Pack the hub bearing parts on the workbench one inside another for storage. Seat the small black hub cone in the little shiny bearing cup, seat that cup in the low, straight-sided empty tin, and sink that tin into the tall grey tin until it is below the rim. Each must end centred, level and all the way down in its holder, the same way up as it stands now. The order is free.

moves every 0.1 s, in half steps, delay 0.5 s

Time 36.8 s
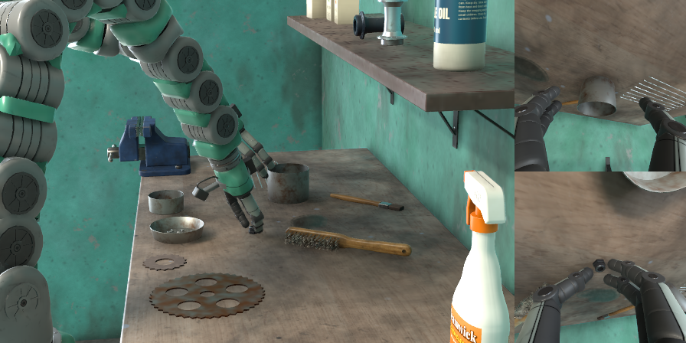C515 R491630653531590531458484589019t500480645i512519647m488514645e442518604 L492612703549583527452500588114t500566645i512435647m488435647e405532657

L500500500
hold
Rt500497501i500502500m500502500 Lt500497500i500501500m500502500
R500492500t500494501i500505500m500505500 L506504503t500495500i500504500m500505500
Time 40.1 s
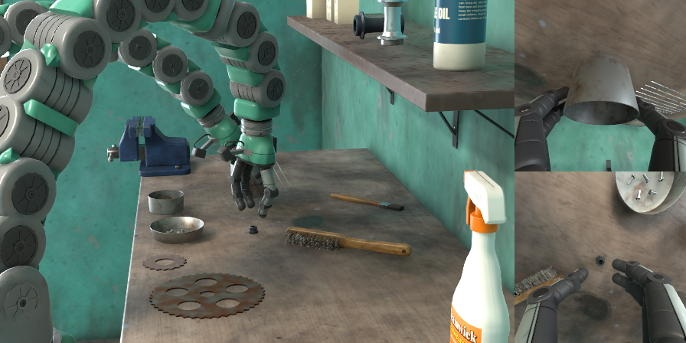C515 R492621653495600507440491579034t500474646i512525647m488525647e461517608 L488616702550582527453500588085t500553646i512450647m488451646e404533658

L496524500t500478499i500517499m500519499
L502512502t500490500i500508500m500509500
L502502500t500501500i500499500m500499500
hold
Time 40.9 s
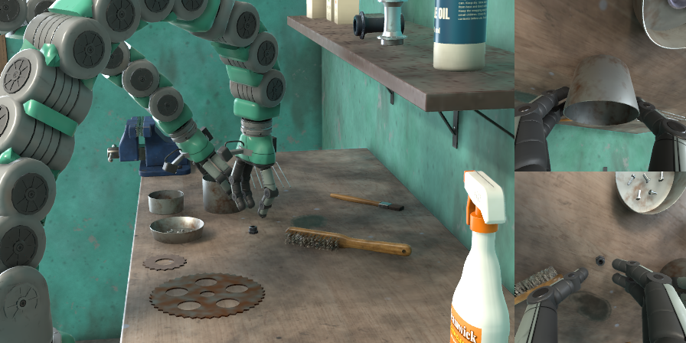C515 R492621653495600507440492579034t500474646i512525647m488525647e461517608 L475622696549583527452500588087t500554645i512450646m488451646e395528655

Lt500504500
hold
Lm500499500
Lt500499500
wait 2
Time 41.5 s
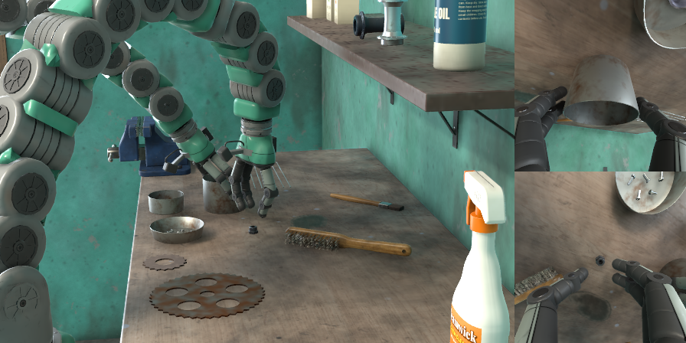C515 R492621653495600507440492579034t500474646i512525647m488525647e461517608 L476622696549583527452500588098t500559645i512444647m488444646e395528655

R500502500t500501500i500498500m500499500 L500488500t500501500i500499500m500499500
R500508502t500505500i500495500m500495500 L500474500t500506500i500494500m500494500
R500516502i500495500 L500452500
R500522500t500505500i500495500m500495500 L496438502i500495500
R500526500t500503499i500497499m500498499 L481442506496498504500
R500528500t500506498i500495498m500495498 L464456514493494507500
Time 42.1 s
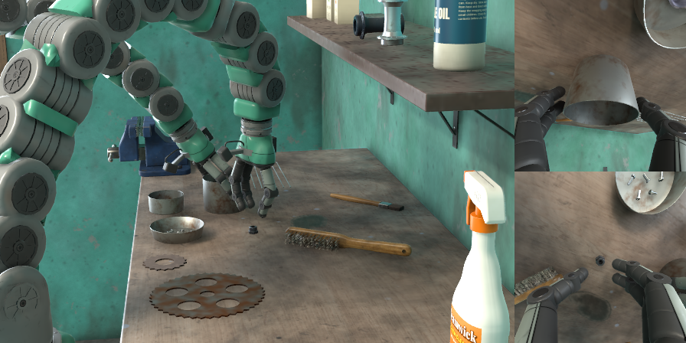C515 R492621653495600507440492579034t500474646i512525647m488525647e461517608 L476622696549583527452500588099t500559645i512442647m488442646e395528655

R500524500t500502500i500499500m500499500 L443476522489490511500
R502518500t500503500i500497500m500497500 L427492531485488513500
R502514500t500505498i500496499m500496499 L416500536484486516500
R500510500t500498501i500501501m500500501 L412502535484484518500
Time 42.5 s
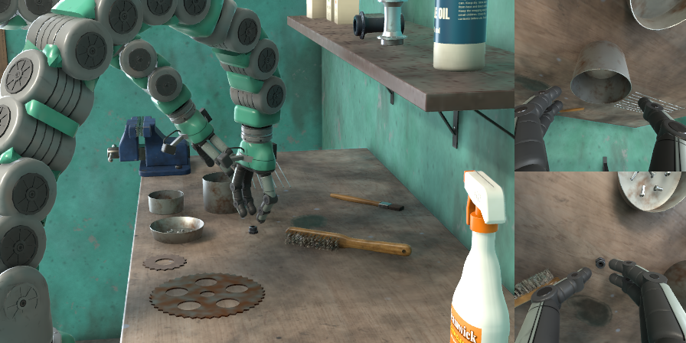C515 R492624653495600507440491579024t500479646i512520647m488520647e462518609 L475612696549583527452500588110t500564645i512437647m488437647e392523654

Ri500502501m500502501 L410504535484484518500
Rt500499502i500500501m500500501 L410506535484484518500
Rt500504500i500495500m500495500 L416508534486484519500
Rt500505500m500495500 L425508531488486519500
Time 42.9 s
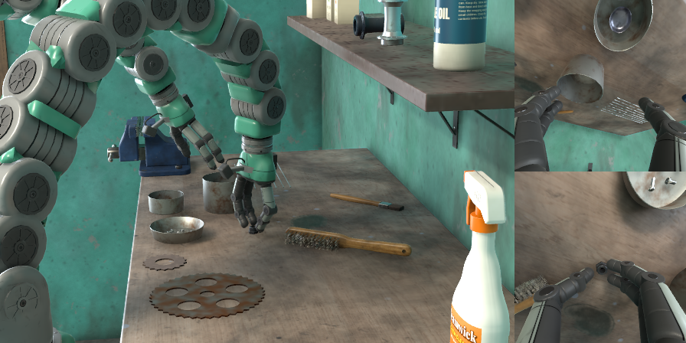C515 R492630653495600507440491579016t500483645i512517646m488517646e463521610 L461607702540589522445504583112t500565645i512436647m488437647e384518659

Rt500505500i500495500m500495500 L441506524490490515500
Rt500505500i500495500m500495500 L458504518493492509500
Rt500503500i500495500m500495500 L462506514495492510500
Ri500499499m500499499 L456506518495492512500
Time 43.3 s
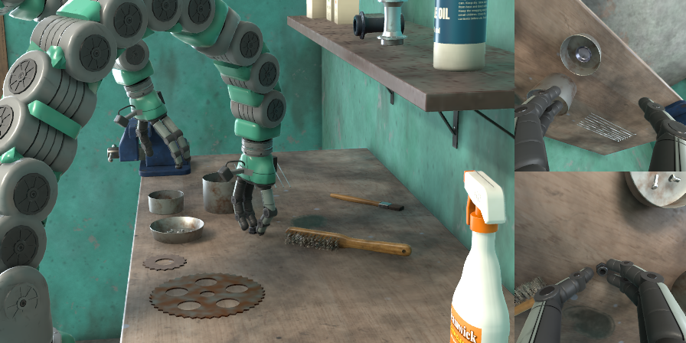C515 R492631653495600507440491579017t500482646i512516647m488517647e463522610 L441608710526595516435505576112t500565645i512436647m488437647e376516666

Rt500505497i500497498m500497498 L441506524493488513500
Rt500508496i500495497m500495497 L427508531490486515500
Rt500509496i500493498m500494498 L425512529490486517500
Ri500493498m500494498 L433512525490488515500
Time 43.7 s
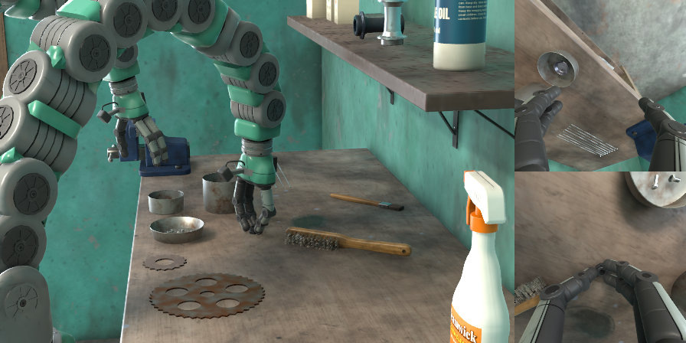C515 R492631653495600507440491579007t500487646i512511647m488511647e463522610 L429609714516598511429504570112t500565645i512436647m488437647e372516671

L450508519493490513500
Ri500493497 L471504513497494508500
L487502507500498504500
hold
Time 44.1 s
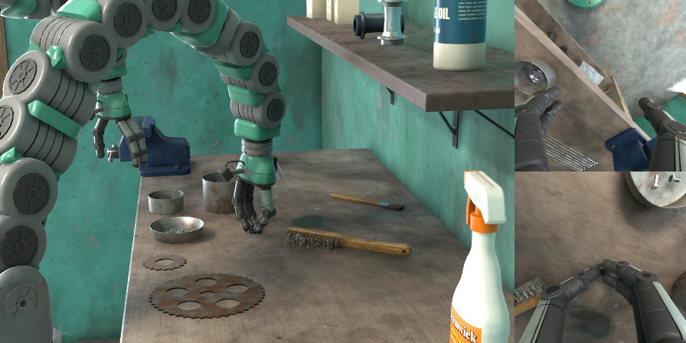C515 R492631653495600507440491579005t500489645i512511646m488510646e463522610 L415611720506600506423500564112t500565645i512436647m488437647e369516676

hold
R500490500
R498478502
R491470509
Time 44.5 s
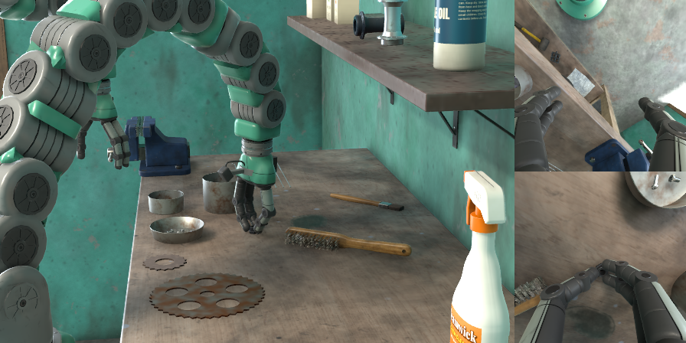C515 R492631653495600507440491579004t500489645i512510647m488510646e463522610 L405612724498600502419497559112t500565645i512436647m488437647e366518680

R480468520
R460474536
R441482550500498502500
R430486559
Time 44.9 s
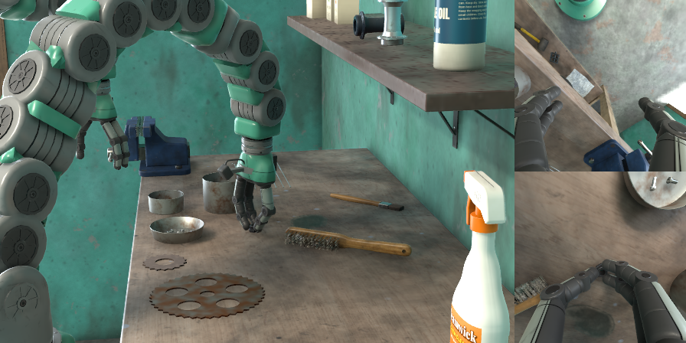C515 R492630653495600507440492579004t500489645i512510646m488510646e463521610 L405612724497600502419497559112t500565645i512436647m488437647e367518680

R425486565500498500500
R427486563500496500500
R432488557500494500500
R445492549500494500500
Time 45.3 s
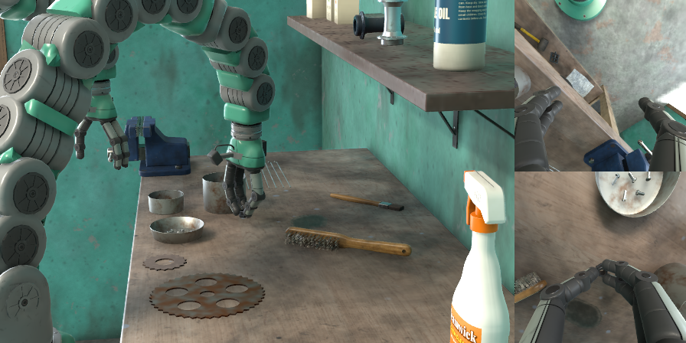C515 R487624658495600507440491579004t500489645i512510646m488510646e458518612 L405612724497600502419497559112t500565645i512436647m488437647e367518680

R460496536502494500500
R469498529502492500500
R469498527500490500500
R458496536498486500500
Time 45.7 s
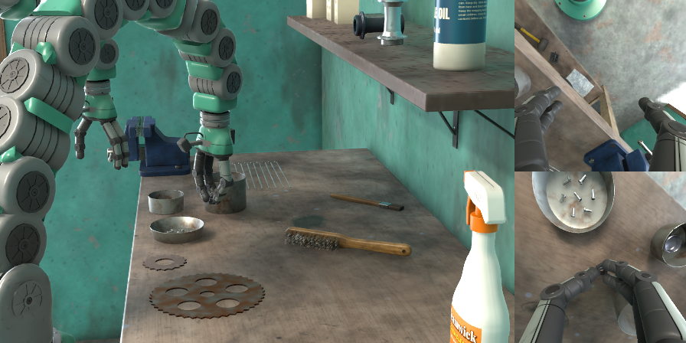C515 R470620673495600506438492578004t500489645i512510646m488510646e447517621 L405612724497600502419497559112t500565645i512436647m488437647e367518680

R445496545498480500500
R443496548500478500500
R449494547500478498500
R462494534500484498500
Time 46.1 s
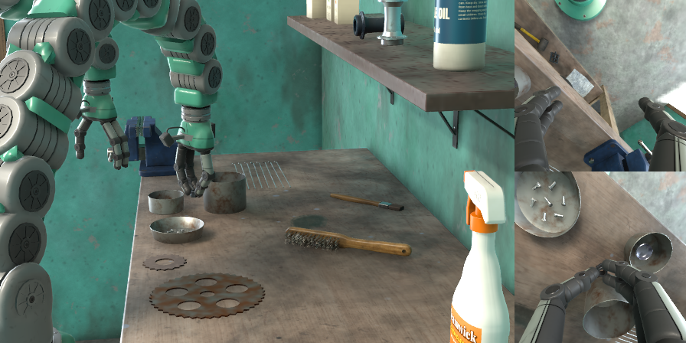C515 R461619681495600506433492574004t500489645i512510646m488510646e440518627 L405612724497600502419497559112t500565645i512436647m488437647e367518680

R476498520500490500500
hold
R498500502
R500500500
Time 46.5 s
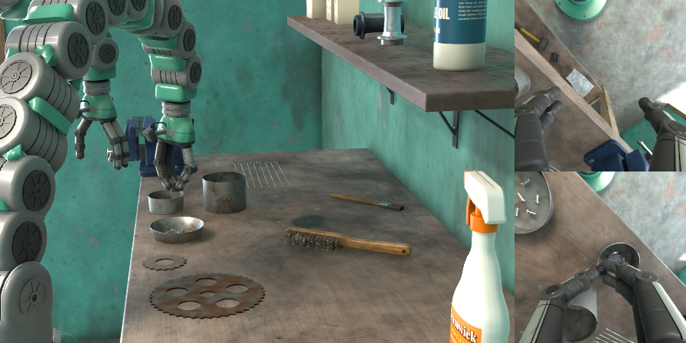C515 R450618691495600504423493564004t500489645i512510646m488510646e433520634 L405612724497600502419497559112t500565645i512436647m488437647e367518680

hold
R500502500
R500512500t500506498i500495498m500496499
R500524500t500505498
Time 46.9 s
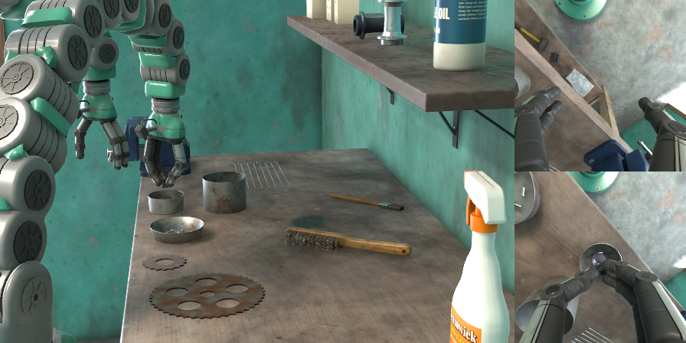C515 R445618695495600504419494558004t500489645i512510646m488510646e429521638 L405612724497600502419497559112t500565645i512436647m488437647e367518680

R502534500498500500500t500504498m500497499
R502538500i500496498
R500532500
R500520502t500503499i500497499m500498499
R500510500t500501500i500499500m500499500
Rt500499500i500501500m500501500
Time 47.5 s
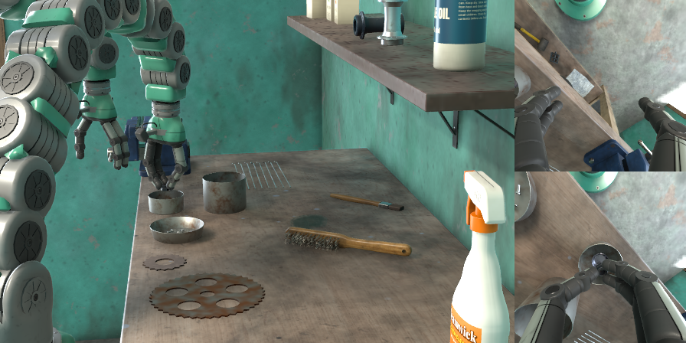C515 R445620695495600504419494558005t500489645i512510647m488510647e429522639 L405612724497600502419497559112t500565645i512436647m488437647e367518680

Rt500499500i500501500m500502500
Rt500498500i500502500m500502500
Rm500502500
hold
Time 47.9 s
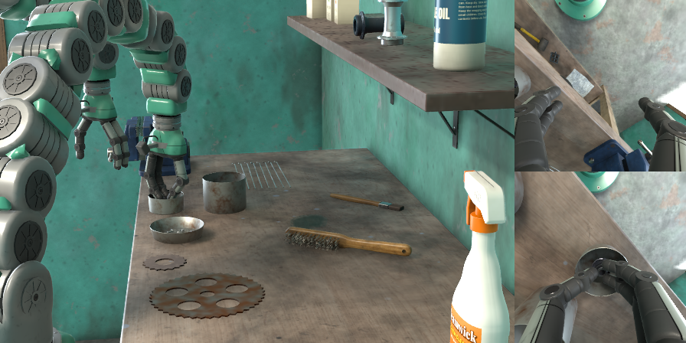C515 R445627695495600503419494558005t500488645i512510646m488510647e430526641 L405612724497600502419497559112t500565645i512436647m488437647e367518680

Ri500501500
Rm500501500
hold
hold
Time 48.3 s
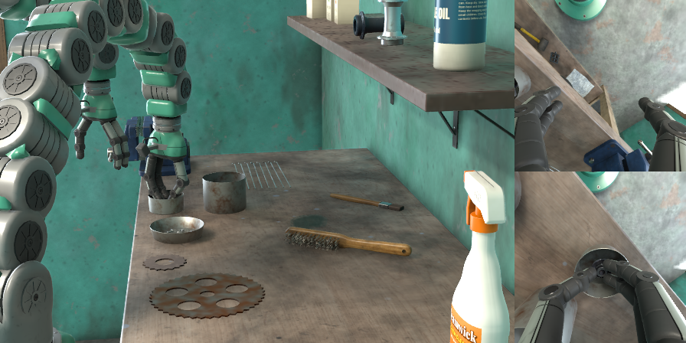C515 R445627695495600503419494558008t500486646i512512647m488512647e430526641 L405612724497600502419497559112t500565645i512436647m488437647e367518680

R500492500t500499500i500501500m500501500 L502500498
R500484500t500498500i500502500m500502500
R500476502t500492500i500508500m500508500 L504502496
R500470502t500487500i500513500m500513500 L509502495
R500470500t500484500i500517500m500516500 L513500491
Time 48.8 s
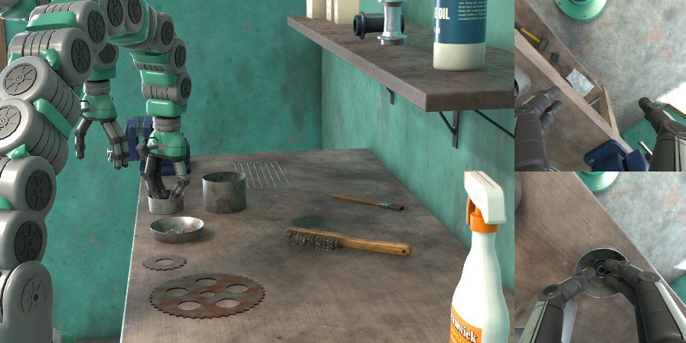C515 R445627695495600503419494558011t500485646i512513647m488514647e430526641 L405612724497600502419497559112t500565645i512436647m488437647e367518680

R500474498t500482500i500518500m500518500 L515500489
R500484500t500482500i500519500m500519500 L517502488
R502492500t500482500i500519500m500519500 L518502486
Rt500482500i500519500m500519500 L520502486
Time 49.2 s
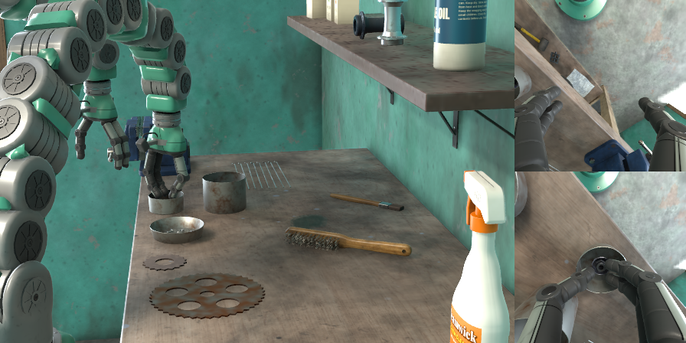C515 R445624695495600503419494558016t500482646i512516647m488516647e430524640 L406612723497600502419497559112t500565645i512436647m488437647e367518680

R504496498t500482499i500519499m500518499 L519502488
R504496496500500498500t500483499i500516499m500516499 L515500489
R506494497 L511500491
R509494495i500505500 L509500493
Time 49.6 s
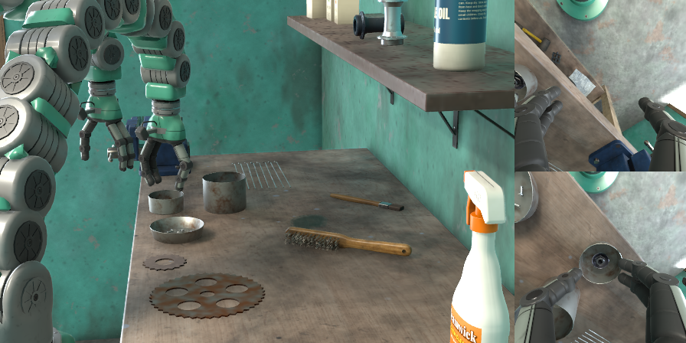C515 R445619695495600503419494558057t500462646i512536647m488536647e429522639 L409612721497600502419497559112t500565645i512436647m488437647e370518679

R511496493498500500500t500499500m500502500 L509500495
R511496491498500498500 L509500495
R513498491 L511502493
R515500489498500498500 L513504491
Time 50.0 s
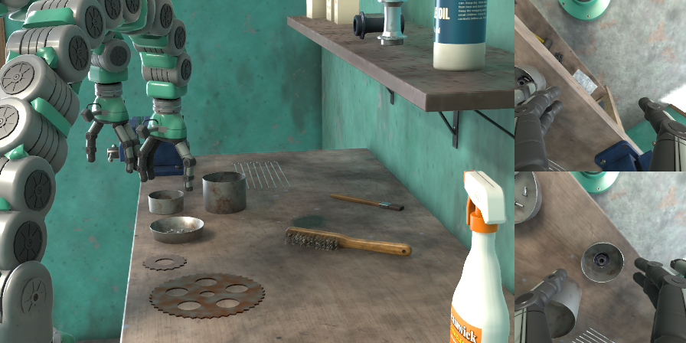C515 R446618694495600503419494558097t500442646i512557647m488556647e429521638 L413613718497600502419497559112t500565645i512436647m488437647e372518677

R517500488498500498500 L513504491
R519500488498500498500 L513504491
R520500486498500498500 L511502491
R520502484498500498500 L509502493
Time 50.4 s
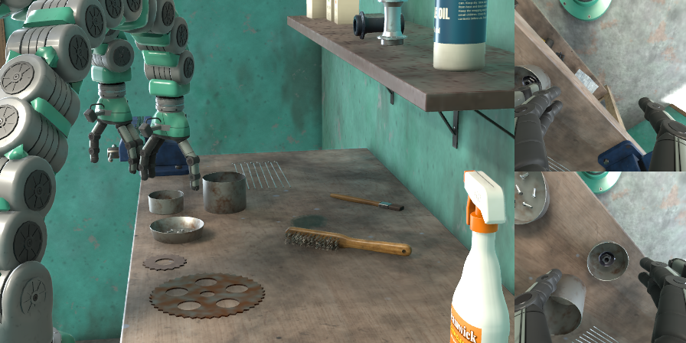C515 R448617693497600502419496558112t500435645i512564647m488564646e430520637 L415613717497600502419497559112t500565645i512436647m488437647e374518676

R522502486498500496500 L507502495
R520502486 L509504495
R517502488498500498500 L511506493
R515502487496500498500 L515506489
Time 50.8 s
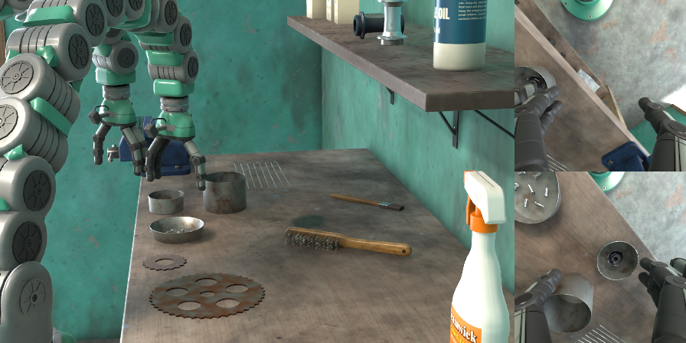C515 R451617690498600501419497558112t500435645i512564647m488564646e432520636 L417613715497600502419496559112t500565645i512436647m488437647e376519675

R513500489 L517506488
R513500491 L519508488
R513502491500500498500 L519508488
R511502493498500498500 L517506488
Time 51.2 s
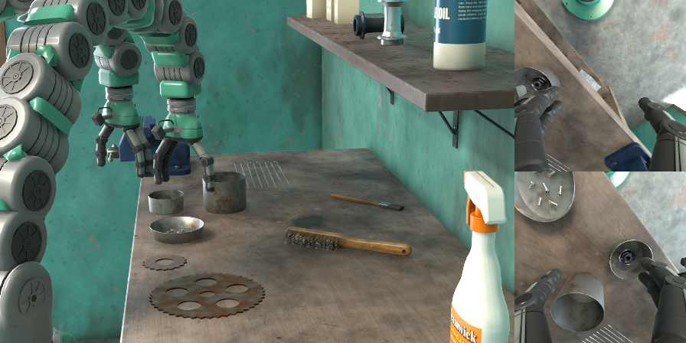C515 R456617687500600500419500558112t500435645i512564647m488564646e433520635 L420614713497600502419497559112t500565645i512436647m488437647e377519674

R507500495 L515504489
R504500496 L513504491
R504500496 L509504493
R504500496 L504504496
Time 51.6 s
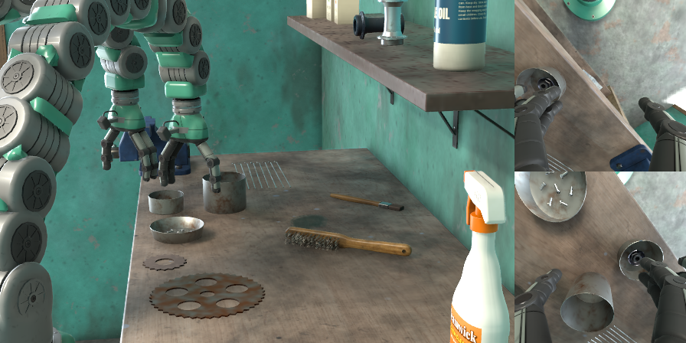C515 R459617685501600499419502558112t500435645i512564647m488564646e435519634 L423616711497600502419496559112t500565645i512436647m488437647e380520673

L504502498
hold
R500500500500500498500
hold
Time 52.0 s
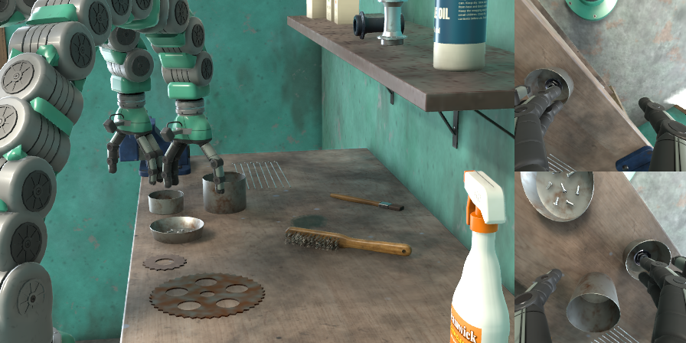C515 R461617683502600498419503558112t500435645i512564647m488564646e435519634 L426617709497600502419496559112t500565645i512436647m488437647e383521671

hold
R500508500 L500508500
R498520500 L500520500500498500500
R498532502 L500532500
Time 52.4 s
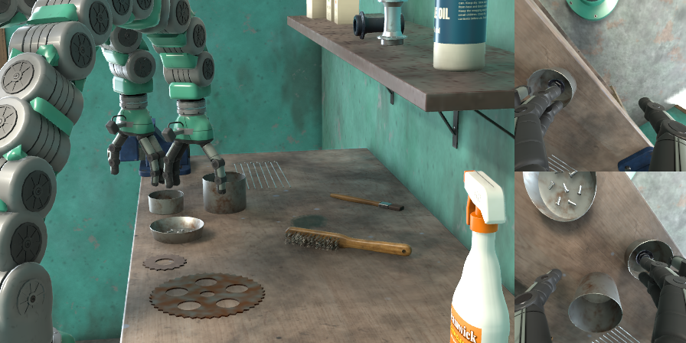C515 R462618683502600498419503558112t500435645i512564647m488564646e436519633 L427618708497600502419497559112t500565645i512436647m488437647e384522671

R498538502 L500540500
R500534502 L498534498
R502522500 L498524498
R502512498 L498512502
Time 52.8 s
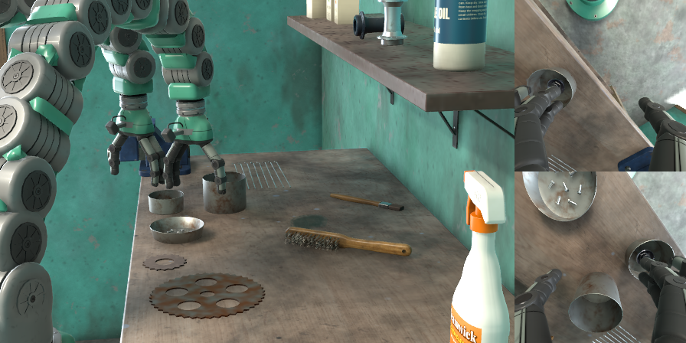C515 R462618683503600498419504558112t500435645i512564647m488564646e435520633 L427618708497600502419497559112t500565645i512436647m488437647e384522671

R504504496 L496504504
R505500494 L494500503
R505500494 L494500503
hold
